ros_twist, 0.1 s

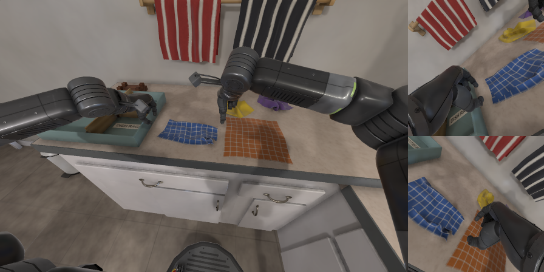R 520 7 127, 0 0 -100, 99 12 0, 27, tips 15 18 124, 15 76 125, 7 44 74, -10 40 65, -21 39 59. L 486 272 116, 27 -2 -96, -96 10 -27, 14, tips 16 -26 123, 16 -67 125, 6 -43 73, -10 -40 65, -21 -39 59. Base. Head 8 42. Camera 93 14 428, 71 10 -69, 14 -99 0

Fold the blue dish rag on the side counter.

right_twist: {linear: {x: 0.015, y: 0.018, z: -0.042}, angular: {x: 0.00, y: -0.04, z: -0.04}}
right_gripper: {position: 0.023}
right_thumb: {thumb_x: 0.000, thumb_y: 0.000, thumb_z: 0.000}
right_index: {index_x: 0.000, index_y: -0.013, index_z: 0.007}
right_middle: {middle_x: 0.000, middle_y: 0.000, middle_z: 0.000}
right_ring: {ring_x: 0.000, ring_y: 0.000, ring_z: 0.000}
right_little: {little_x: 0.000, little_y: 0.000, little_z: 0.000}
left_twist: {linear: {x: 0.013, y: 0.008, z: -0.040}, angular: {x: -0.06, y: -0.34, z: 0.09}}
left_gripper: {position: 0.000}
left_thumb: {thumb_x: -0.004, thumb_y: 0.010, thumb_z: 0.010}
left_index: {index_x: -0.004, index_y: -0.004, index_z: 0.010}
left_middle: {middle_x: 0.000, middle_y: 0.000, middle_z: 0.000}
left_ring: {ring_x: 0.000, ring_y: 0.000, ring_z: 0.000}
left_little: {little_x: 0.000, little_y: 0.000, little_z: 0.000}
cmd_vel: {linear: {x: 0.000, y: 0.000}, angular: {z: 0.00}}
head: {pan: 0.00, tilt: 0.00}
